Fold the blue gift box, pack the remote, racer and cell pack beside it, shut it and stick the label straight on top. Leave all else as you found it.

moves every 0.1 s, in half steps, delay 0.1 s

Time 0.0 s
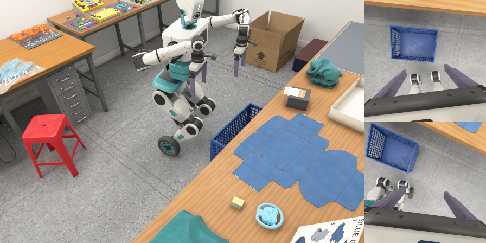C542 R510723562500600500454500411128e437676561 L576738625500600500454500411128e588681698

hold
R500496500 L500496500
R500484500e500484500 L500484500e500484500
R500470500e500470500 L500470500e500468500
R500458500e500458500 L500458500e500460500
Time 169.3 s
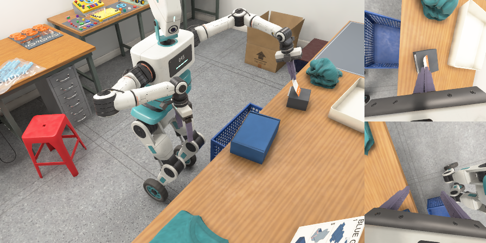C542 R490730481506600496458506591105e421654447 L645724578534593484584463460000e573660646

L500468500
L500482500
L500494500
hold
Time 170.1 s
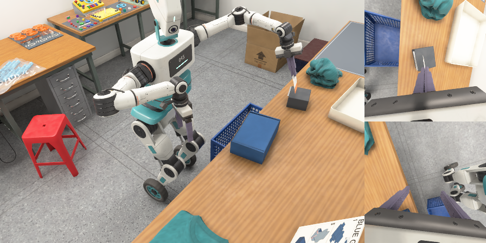C542 R490729481506600496458506591105e421654447 L641718572533593483583463459000e573657644

L437488416500504500500e504478462
L438490418500506500500e505480457
L437490416e504482453
L437492416498504501500e502482448
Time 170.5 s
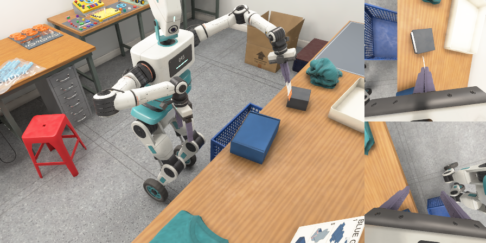C542 R490729481506600496458506591105e421654447 L627715554534592483581462456000e574652636

L437494416499504502500
L437496416500504500500
L435498414500504500500
L437500416
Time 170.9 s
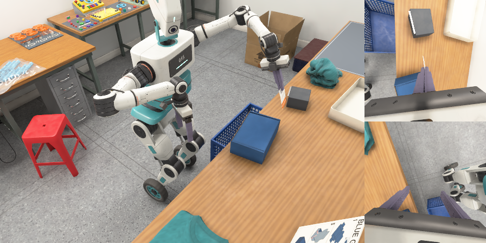C542 R490729481506600496458506591105e421654447 L613714535533592482580462454000e574649623

L437500416
L437502416498502501500
L437506416e480492422
L439506415e475492418
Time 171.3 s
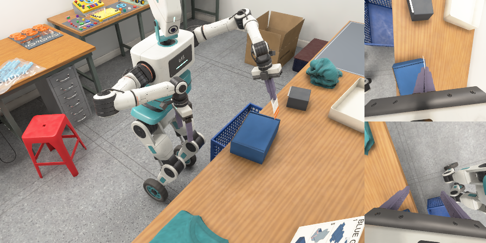C542 R490729481506600496458506591105e421654447 L599714517533593481580462453000e572647607

L439504417
L442504425500502500500
L450504433
L466502453
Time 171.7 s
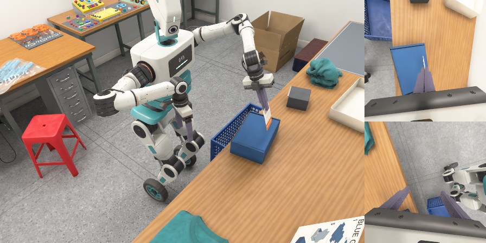C542 R490730481506600496458506591105e421654447 L586715499533593481580462452000e566646589

L483502476
L493500491
hold
hold
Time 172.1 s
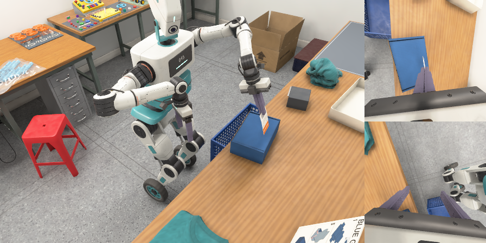C542 R490729481506600496458506591105e421654447 L583716494533593481579462452000e563647582

hold
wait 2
L495520505
L489540511
L480544518
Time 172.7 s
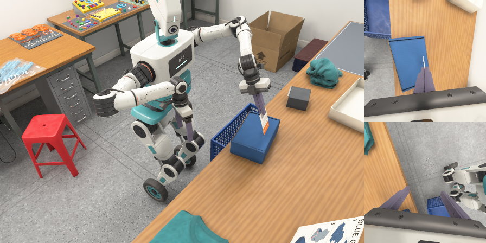C542 R490729481506600496458506591105e421654447 L582717495533593481579462453000e563648583

L472540520
L468538519
L471538516
L477538515501500502500
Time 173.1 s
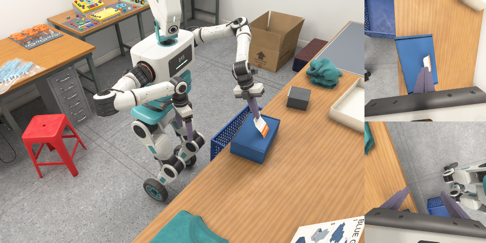C542 R490729481506600496458506591105e421654447 L577726499533592480579462452000e565649585

L480538512
L486534508
L491528505500500500540
L495516504500500500540
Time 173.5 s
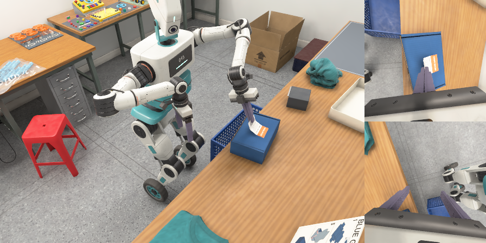C542 R490729481506600496458506591105e421654447 L572734501532593481580462452000e566652585

L499504502500500500540
L500500500500500500534
hold
hold
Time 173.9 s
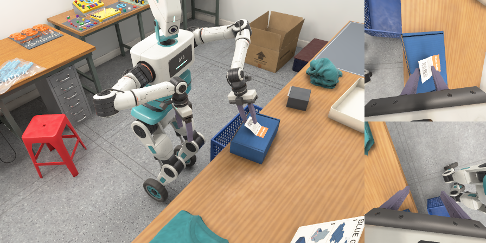C542 R490729481506600496458506591105e421654447 L572736502532593481580462453042e567652585

L500502500502500501500
L500510500508500514500
L500518500516500527500
L500522500519500532500
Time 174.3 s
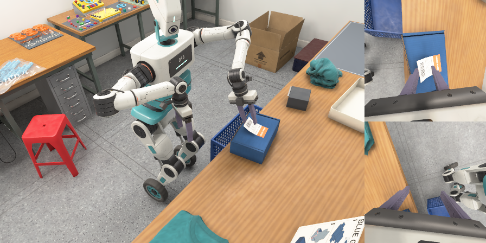C542 R490729481506600496458506591105e421654447 L572737502528594483581467452042e567654584

L498522501519500530500
L498522501516500527500
L500522500513500523500
L502522499509500516500
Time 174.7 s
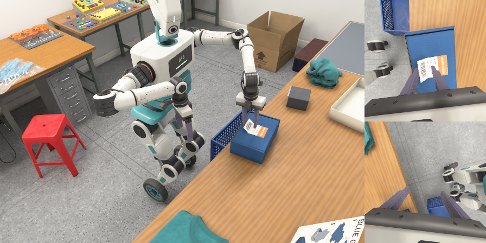C542 R490729481506600496458506591105e421654447 L571742502506600497586494449042e566663578

L500520500505500509500
L498512501
hold
hold
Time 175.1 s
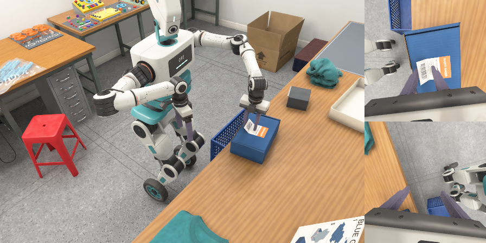C542 R490729481506600496458506591105e421654447 L572745502497600501586503449042e564667575

L500502500
hold
hold
hold
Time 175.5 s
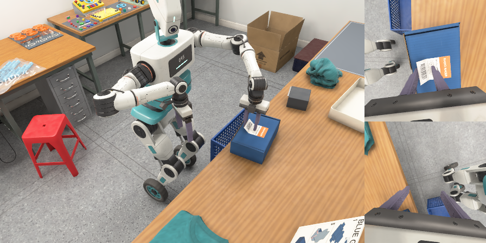C542 R490730481506600496458506591105e421654447 L572745502497600501586503449041e564667575

L500500500
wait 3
L500500500500500500524
hold
hold
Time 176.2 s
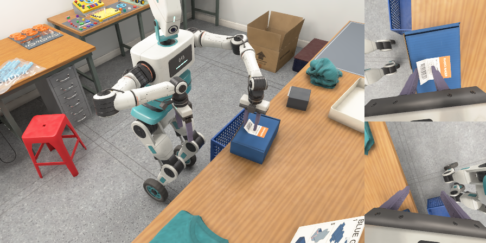C542 R490729481506600496458506591105e421654447 L572745502497600501586503449042e564667575

hold
L502502499
L502496499
L502488499
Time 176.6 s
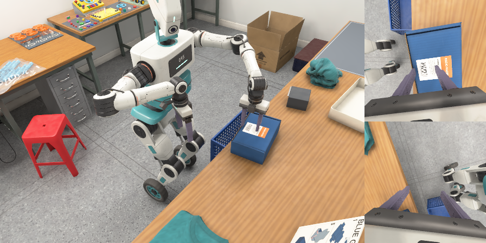C542 R490729481506600496458506591105e421654447 L571744502497600501586503449065e564667575

L512486492499500498500
L527492484496500493500
L530504481495500491500
L521512486
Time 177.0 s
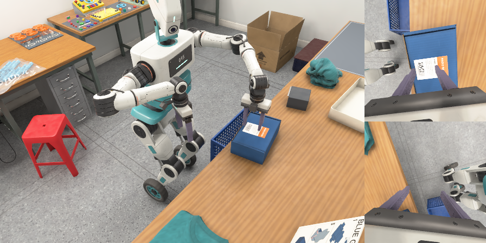C542 R490729481506600496458506591105e421654447 L575742500500600500586500449066e563666574

L510518493497500497500
L506522498
L501516502500500500500
L500516500
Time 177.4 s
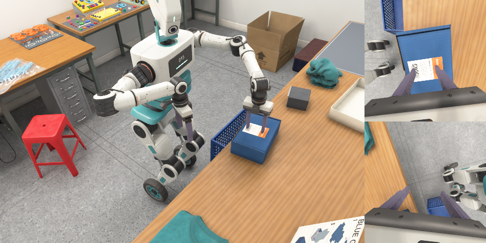C542 R490729481506600496458506591105e421654447 L577745498503600498586497449066e563668573

hold
hold
L501488502
L497458503499500498525
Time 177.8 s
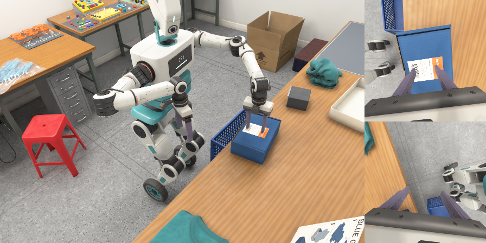C542 R490729481506600496458506591105e421654447 L577745498502600499586497449065e562668572

L486428508493500491500
L474414518492500488500
L472416520492500488500
L474426518493500490500
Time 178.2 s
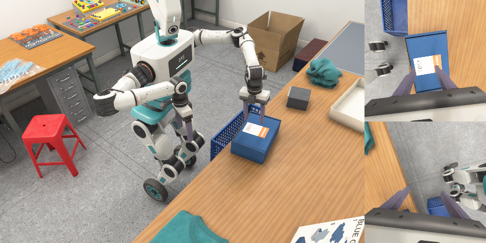C542 R490729481506600496458506591105e421654447 L575732500508600495585491449066e565659578

L480448512494500493500
L490472507497500497500
L496490501
hold
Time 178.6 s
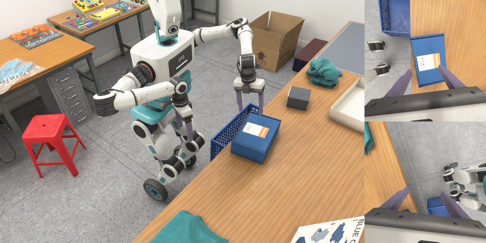C542 R490729481506600496458506591105e421654447 L570720503514599490585483450090e565650585

hold
hold
hold
hold
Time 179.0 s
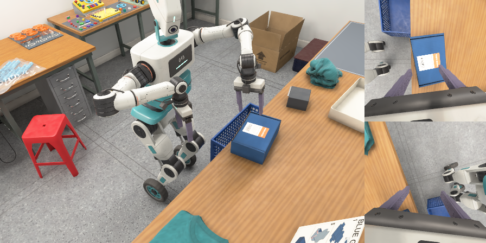C542 R490729481506600496458506591105e421654447 L570720503514599491585483450090e565650584

hold
hold
hold
hold
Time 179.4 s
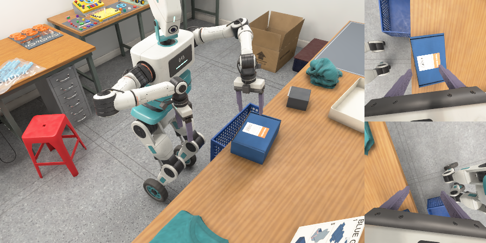C542 R490729481506600496458506591105e421654447 L570720503514599491585483449090e565650584

done
